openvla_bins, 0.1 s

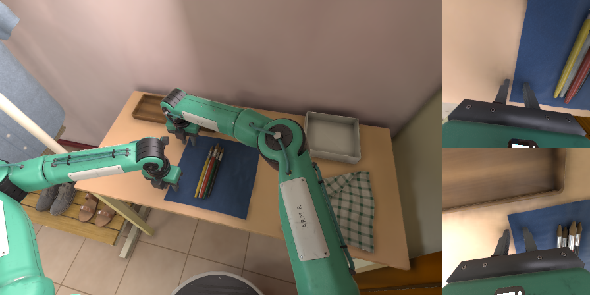R -122 -22 903, 8 54 84, 97 15 -20, 28. L -172 132 807, 8 55 83, 96 18 -21, 30. Base. Camera 751, -6 -54 -84

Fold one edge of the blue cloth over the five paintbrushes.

128 128 129 128 128 128 66 128 128 128 128 128 128 70 128 128 128
